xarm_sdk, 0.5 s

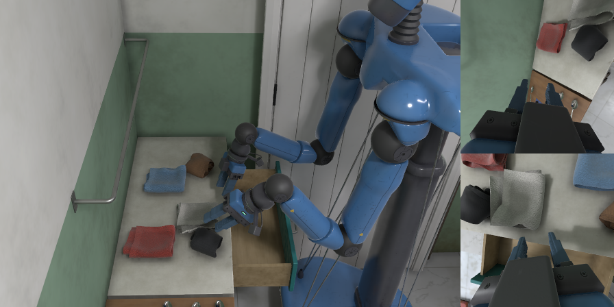R 496 -90 860, 33 17 -93, 33 -94 -6, 46. L 534 226 1019, 76 -9 -64, -64 0 -77, 39. Base. Camera 543 1187 2014, -4 -79 -62, -100 4 2
right.set_servo_cartesian([496.0, -89.8, 859.8, -176.2, -21.6, 17.6])
right.set_gripper_position(414)
left.set_servo_cartesian([534.3, 226.4, 1019.4, -129.9, -3.4, -93.8])
left.set_gripper_position(350)
base.move(0.0, 0.0, 0.0)

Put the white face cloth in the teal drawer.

right.set_servo_cartesian([570.3, -68.7, 864.9, -172.5, -16.5, 1.8])
right.set_gripper_position(450)
left.set_servo_cartesian([534.1, 226.4, 1019.4, -129.9, -3.4, -93.8])
